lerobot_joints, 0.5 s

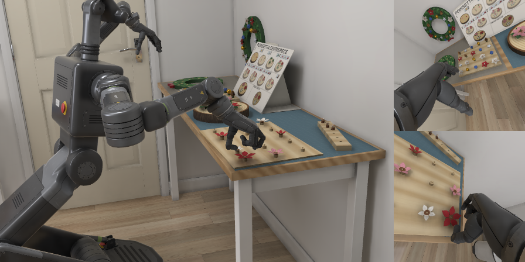R joints 108 111 -92 129 61 -72 56, 357 -512 43, 0 0 -100, 82 -57 0, 27, tips 16 18 107, 16 76 108, 6 43 74, -10 41 66, -22 39 60. L joints 117 73 -62 102 85 -98 28, 476 394 265, 0 0 -100, -100 0 0, 96, tips 15 12 123, 21 -106 124, 4 -106 125, -13 -107 122, -28 -104 102. Torso joints 158. Base. Camera -377 -1479 501, 48 82 -30, 85 -52 -5
{"right_j1.pos": 107.8, "right_j2.pos": 111.3, "right_j3.pos": -91.7, "right_j4.pos": 128.6, "right_j5.pos": 60.9, "right_j6.pos": -72.1, "right_j7.pos": 55.6, "right_grip.pos": 29, "right_thumb_x.pos": 15.9, "right_thumb_y.pos": 17.6, "right_thumb_z.pos": 106.5, "right_index_x.pos": 16.2, "right_index_y.pos": 76.5, "right_index_z.pos": 107.6, "right_middle_x.pos": 6.2, "right_middle_y.pos": 43.5, "right_middle_z.pos": 74.3, "right_ring_x.pos": -9.7, "right_ring_y.pos": 40.5, "right_ring_z.pos": 65.9, "right_little_x.pos": -21.5, "right_little_y.pos": 38.9, "right_little_z.pos": 59.8, "left_j1.pos": 116.5, "left_j2.pos": 72.7, "left_j3.pos": -62.3, "left_j4.pos": 102.2, "left_j5.pos": 85.1, "left_j6.pos": -97.8, "left_j7.pos": 27.7, "left_grip.pos": 100, "left_thumb_x.pos": 15.1, "left_thumb_y.pos": 12.0, "left_thumb_z.pos": 123.1, "left_index_x.pos": 21.1, "left_index_y.pos": -105.7, "left_index_z.pos": 124.2, "left_middle_x.pos": 4.0, "left_middle_y.pos": -106.2, "left_middle_z.pos": 125.3, "left_ring_x.pos": -12.5, "left_ring_y.pos": -106.9, "left_ring_z.pos": 121.5, "left_little_x.pos": -28.1, "left_little_y.pos": -104.4, "left_little_z.pos": 102.2, "t1.pos": 157.8, "forward.pos": 0.0, "left.pos": 0.0, "turn_left.pos": 0.0}

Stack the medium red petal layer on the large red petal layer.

{"right_j1.pos": 107.8, "right_j2.pos": 111.0, "right_j3.pos": -91.7, "right_j4.pos": 128.7, "right_j5.pos": 60.7, "right_j6.pos": -72.3, "right_j7.pos": 56.0, "right_grip.pos": 28, "right_thumb_x.pos": 15.8, "right_thumb_y.pos": 17.4, "right_thumb_z.pos": 106.5, "right_index_x.pos": 15.7, "right_index_y.pos": 76.3, "right_index_z.pos": 107.5, "right_middle_x.pos": 6.2, "right_middle_y.pos": 43.5, "right_middle_z.pos": 74.4, "right_ring_x.pos": -9.7, "right_ring_y.pos": 40.7, "right_ring_z.pos": 65.7, "right_little_x.pos": -21.3, "right_little_y.pos": 38.9, "right_little_z.pos": 59.8, "left_j1.pos": 116.5, "left_j2.pos": 72.7, "left_j3.pos": -62.3, "left_j4.pos": 102.2, "left_j5.pos": 85.1, "left_j6.pos": -97.8, "left_j7.pos": 27.7, "left_grip.pos": 100, "left_thumb_x.pos": 15.1, "left_thumb_y.pos": 12.0, "left_thumb_z.pos": 123.1, "left_index_x.pos": 21.1, "left_index_y.pos": -105.7, "left_index_z.pos": 124.2, "left_middle_x.pos": 4.0, "left_middle_y.pos": -106.2, "left_middle_z.pos": 125.3, "left_ring_x.pos": -12.5, "left_ring_y.pos": -106.9, "left_ring_z.pos": 121.5, "left_little_x.pos": -28.1, "left_little_y.pos": -104.4, "left_little_z.pos": 102.2, "t1.pos": 157.8, "forward.pos": 0.1, "left.pos": -0.1, "turn_left.pos": 0.0}
